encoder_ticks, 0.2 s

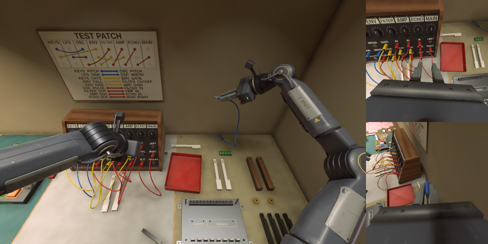R joints 39 58 89 62 135 -71 -51, 638 -174 361, 35 72 -60, 92 -37 11, 12. L joints 69 11 89 123 126 -41 39, 436 181 261, 52 -9 -85, -17 -98 -1, 24. Torso joints 546. Base. Head 0 42. Camera 56 -1 746, 74 0 -67, 0 -100 0
2492,2711,3060,2749,3586,1235,1471,12,2834,2177,3066,3448,3482,1579,2493,24,546,0,0,2048,2047,2526

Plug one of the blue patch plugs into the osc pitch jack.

2464,2679,3096,2700,3617,1188,1473,0,2835,2177,3066,3448,3482,1579,2493,24,546,0,0,2048,2045,2526
